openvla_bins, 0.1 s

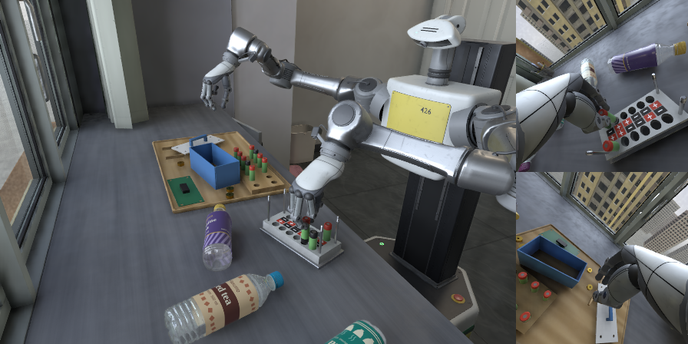R -140 -234 1216, 0 90 43, -88 21 -43, 22, tips 15 31 134, 26 69 135, 7 69 135, -11 43 72. L 107 106 772, 3 90 43, 76 -30 57, 10, tips 16 -37 134, 26 -63 135, 6 -63 135, -11 -46 60. Base. Camera 521, 0 -90 -43

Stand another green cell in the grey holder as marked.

128 128 128 128 128 128 53 128 128 128 128 128 128 128 128 128 128 128 128 128 130 129 128 128 128 0 128 128 128 128 128 128 128 128 128 128 128 128 128 128 128
